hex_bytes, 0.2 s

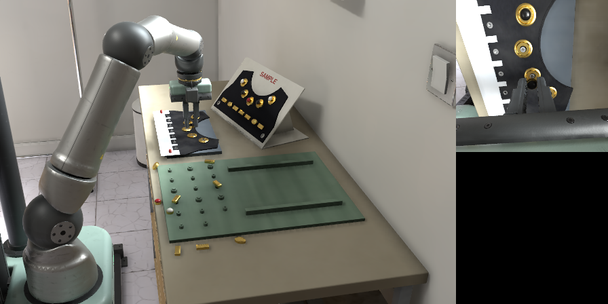R -102 613 1385, 0 100 0, 98 0 19, 14. Camera 671, 0 45 89, 100 0 0

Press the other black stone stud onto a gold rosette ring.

80480082E800800800FFF
